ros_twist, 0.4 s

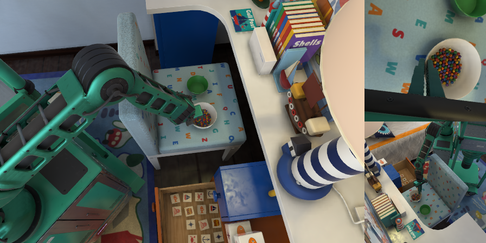R 411 621 511, -9 31 -95, 59 78 20, 5. Camera 668 239 1544, -25 31 -92, 79 62 -1

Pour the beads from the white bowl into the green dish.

twist: {linear: {x: 0.001, y: 0.001, z: 0.093}, angular: {x: 0.00, y: 0.00, z: 0.00}}
gripper: {position: 0.000}
